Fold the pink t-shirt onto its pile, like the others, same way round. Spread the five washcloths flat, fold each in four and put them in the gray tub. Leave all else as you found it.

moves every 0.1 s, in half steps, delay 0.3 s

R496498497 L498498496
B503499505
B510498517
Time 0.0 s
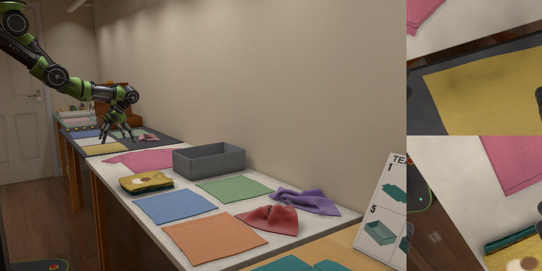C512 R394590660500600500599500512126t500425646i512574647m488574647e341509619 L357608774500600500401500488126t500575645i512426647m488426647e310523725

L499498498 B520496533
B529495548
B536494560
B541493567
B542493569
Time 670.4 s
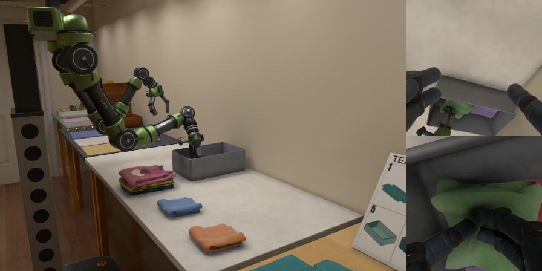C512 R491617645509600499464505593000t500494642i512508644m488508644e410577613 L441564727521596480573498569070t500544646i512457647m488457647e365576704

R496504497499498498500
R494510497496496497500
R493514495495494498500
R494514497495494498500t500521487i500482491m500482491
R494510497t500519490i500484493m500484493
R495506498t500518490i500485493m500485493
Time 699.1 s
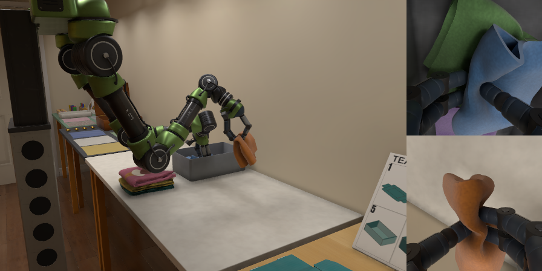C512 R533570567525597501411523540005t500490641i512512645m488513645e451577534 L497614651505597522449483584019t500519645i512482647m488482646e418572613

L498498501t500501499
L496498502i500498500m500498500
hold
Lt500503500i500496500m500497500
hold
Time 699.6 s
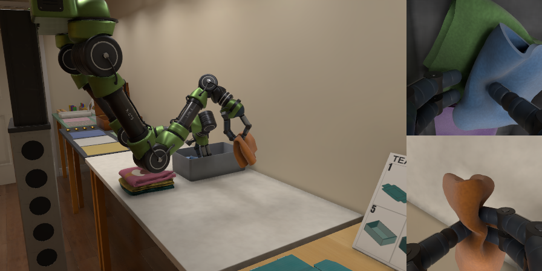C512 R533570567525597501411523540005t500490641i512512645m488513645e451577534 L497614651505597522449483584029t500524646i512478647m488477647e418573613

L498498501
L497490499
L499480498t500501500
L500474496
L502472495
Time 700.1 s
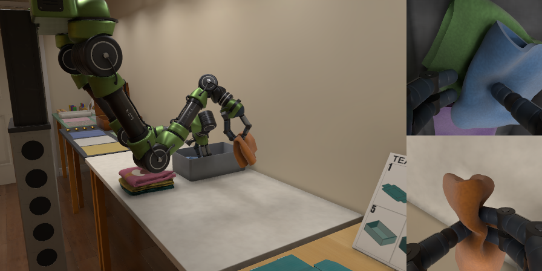C512 R533570567525597501411523540005t500490641i512512645m488513645e451577534 L497613651505597522449483584035t500526645i512474647m488475647e418573613

L501470493
L500468496500502500500t500502500i500498500m500497500
L496462500500510500500
L490454507500520500500t500503500i500497500m500496500
L486448512500526500500t500503500i500497500m500497500
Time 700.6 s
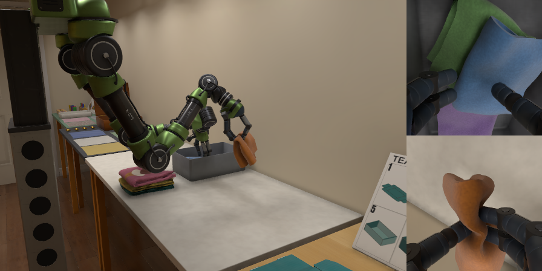C512 R533570567525597501411523540005t500490641i512512645m488513645e451577534 L497608650505597522449483585036t500527646i512473647m488474647e419572613

L483446514500528500500t500503500i500497500m500497500
L483446514501530502500t500504500i500496500m500496500
L483446514501530502500
L474454523497534504500t500506500i500494500m500494500
L464460531497536506500t500503500i500497500m500497500
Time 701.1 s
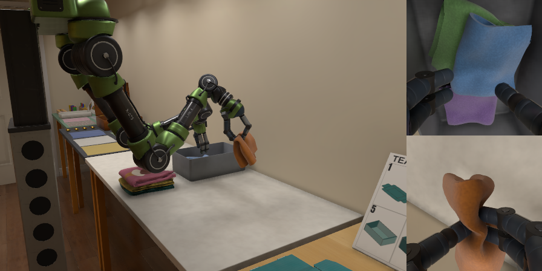C512 R533570567525597501411523540005t500490641i512512645m488513645e451577534 L495597652509597521465484592045t500532646i512469647m488469647e415574613

L458464536493540508500t500507500i500493500m500493500
L457466537493540508500t500503500i500497500m500497500
L456464540493542508500t500509500i500491500m500491500
L456466540494542510500t500503500i500496500m500497500
L455466538494542510500t500509500i500491500m500491500
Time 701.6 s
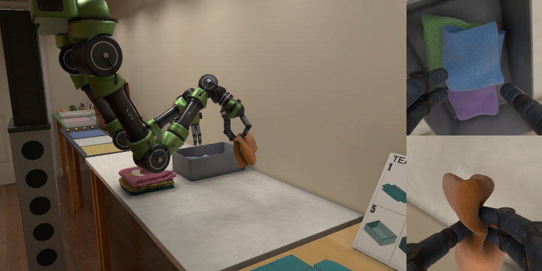C512 R533570567525597501411523540005t500490641i512512645m488513645e451577534 L489589658510598515492486599059t500539646i512462647m488462647e410576616

L458468536493538508500
L470476525496526505500
Lm500497499
hold
L497498499500502500500
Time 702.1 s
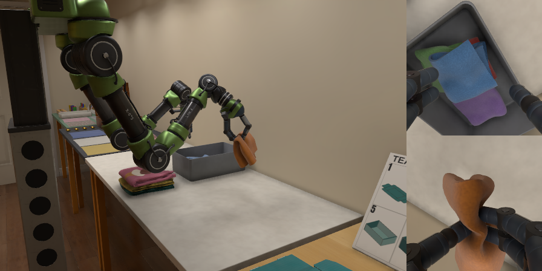C512 R533570567525597501411523540005t500490641i512512645m488513645e451577534 L480582666507599508521491597077t500548646i512453647m488453647e406578621

hold
hold
hold
R523498492502512499500
R548498483504526498500
R569500476505534497500
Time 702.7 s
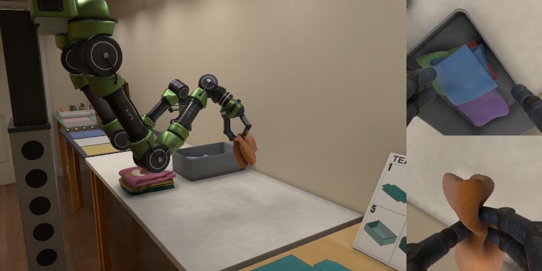C512 R533570567525597501411523540005t500490641i512512645m488513645e451577534 L479582667506600507524491597079t500549646i512453647m488452646e406578621

R575500475505538497500
R575500475505538497500
R573498476505538497500
R573498476505538497500
R573498476504538495500
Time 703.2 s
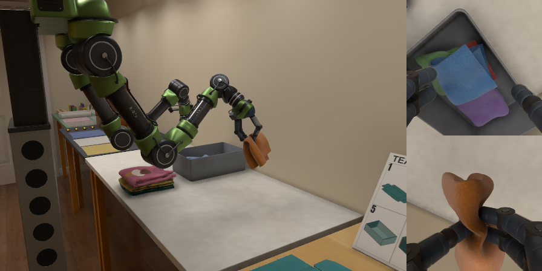C512 R547571563526596498423522559005t500490641i512512645m488513645e460572536 L479582667506600507524491597079t500549646i512453647m488452646e406578621

R575498475503538496500
R573498476504538498500
R573498476505536497500
R573498476505536497500
R574498473504538495500
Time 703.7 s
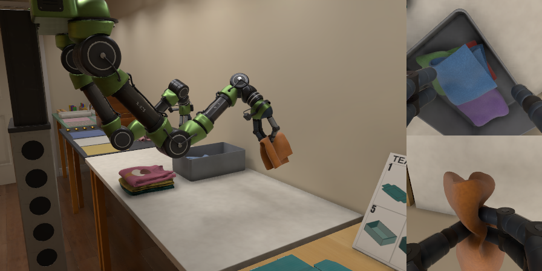C512 R563571558526596493443521579004t500491641i512511644m488513645e472563539 L479582667506600507524491597079t500549646i512453647m488452646e406578621

R569498476504536495500
R548498483503526496500
hold
hold
hold
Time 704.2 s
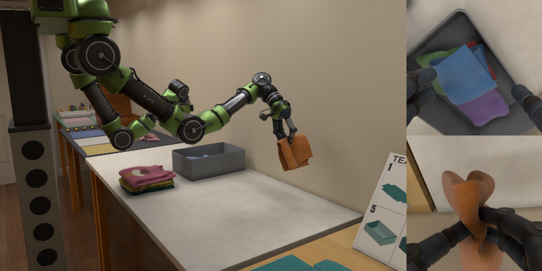C512 R579571553526596490465519592004t500491641i512511645m488512645e485552540 L479582667506600507524491597079t500549646i512453647m488452646e406578621

hold
B500502500
B500508500
B500518500
B501529500
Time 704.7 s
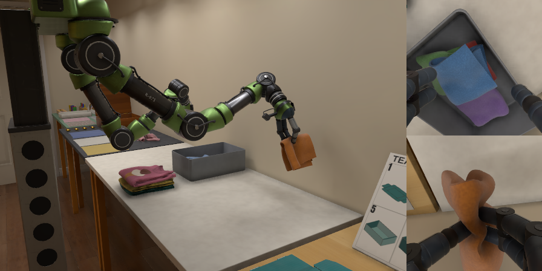C512 R579571553526596489467519592004t500491641i512511644m488512645e485551540 L479581667506600507524491597079t500549646i512453647m488452646e406578621

R493494508 B501539500
B501547500
B501554500
B502560500
B502564500
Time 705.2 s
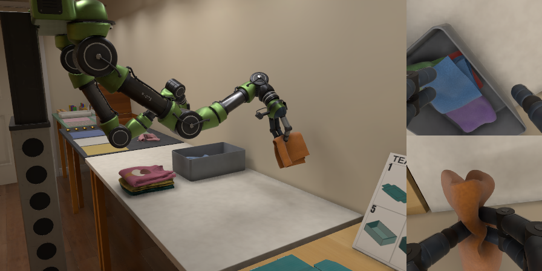C512 R572571568526596490467519592004t500491641i512511644m488512645e478551556 L472582682506600507523491597079t500549646i512453647m488452646e398578636

B501567501
B501568501
B502568500
B502566500
B501562500
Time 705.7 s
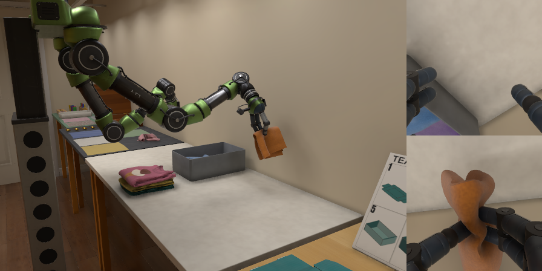C512 R557571600526596490466519592004t500491641i512511644m488512645e463551587 L457582714506600507523491597079t500549646i512453647m488452646e384578668

B501557500
B501550500
B501542501
B501534501
B501524500
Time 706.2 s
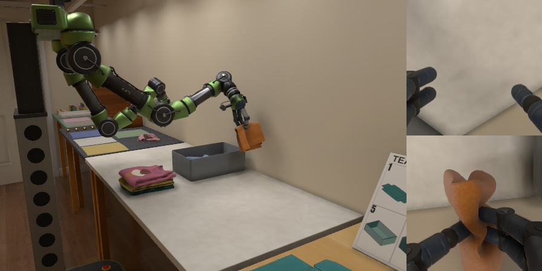C512 R543571630527596489467520592004t500491641i512511644m488512645e449551616 L443582744506600507523492597079t500549646i512453647m488452646e370578697

B500514499
hold
hold
hold
hold
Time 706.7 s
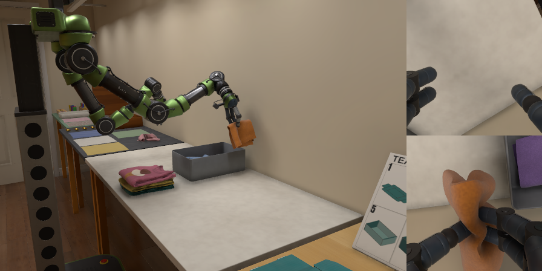C512 R539571640526596489467520592004t500491641i512511644m488512645e445551626 L438582754506600507523492597079t500549646i512453647m488452646e365578707

hold
hold
hold
hold
hold
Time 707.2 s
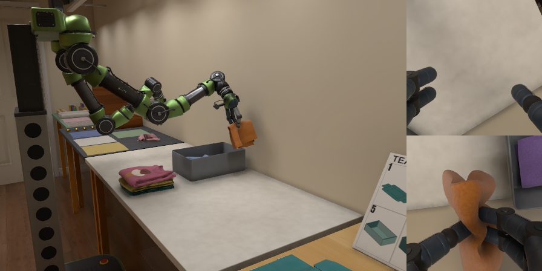C512 R539571640526596489466519592004t500491641i512511644m488512645e445551626 L439582753506600507523491597079t500549646i512453647m488452646e365578707

hold
hold
R496518500500502500500
R493538499499504498500
R490556499497506499500
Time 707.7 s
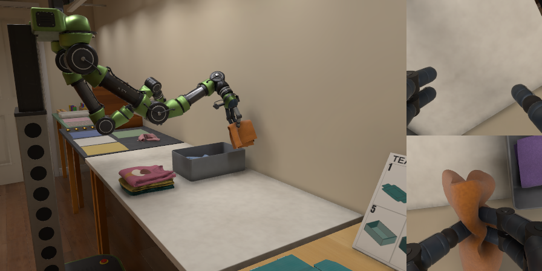C512 R539571639526596490466519592004t500491641i512511644m488512645e445551626 L439582753506600507523491597079t500549646i512453647m488452646e365578707

R490558499497506499500
R490558499497506499500
R489556501499506498500
R488548511496504497500
R485536522493504495500
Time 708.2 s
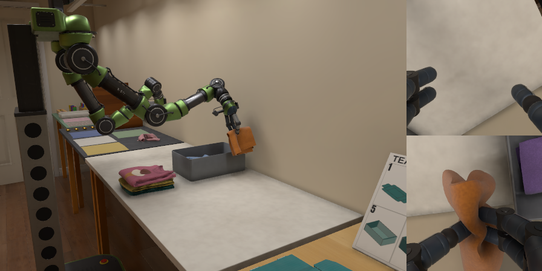C512 R538581639526596487470521593004t500491641i512511644m488512645e442554626 L439582753506600507523491597079t500549646i512453647m488452646e365578707

R482526530490504494500
R480522534488504495500
R479522537489502497500
R481522536489502497500
R481520536492502498500
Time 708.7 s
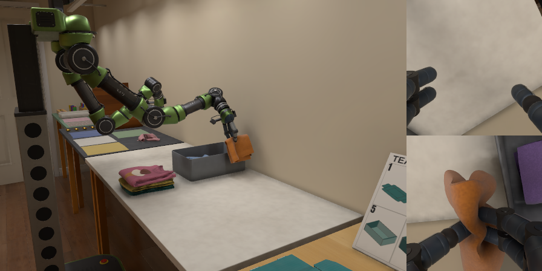C512 R535590644528594481473527593004t500491641i512511644m488512645e439555629 L439582753506600507523491597079t500549646i512453647m488452646e365578707

R481518533494502497500
R480516534
R480518534496502497500
R480518534
R480518534497502499500
